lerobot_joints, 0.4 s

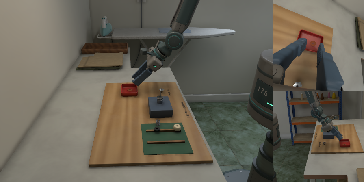R joints 29 50 111 -1 -23 167, 608 -323 77, 58 -32 -75, -31 -94 16, 36. Torso joints 253. Camera 874 569 472, -26 -86 -45, -96 29 -1
{"j1.pos": 29.4, "j2.pos": 50.3, "j3.pos": 111.1, "j4.pos": -0.9, "j5.pos": -23.2, "j6.pos": 166.5, "grip.pos": 40, "t1.pos": 252.6}

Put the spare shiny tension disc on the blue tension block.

{"j1.pos": 30.4, "j2.pos": 46.3, "j3.pos": 125.3, "j4.pos": -0.4, "j5.pos": -31.5, "j6.pos": 163.2, "grip.pos": 40, "t1.pos": 252.5}
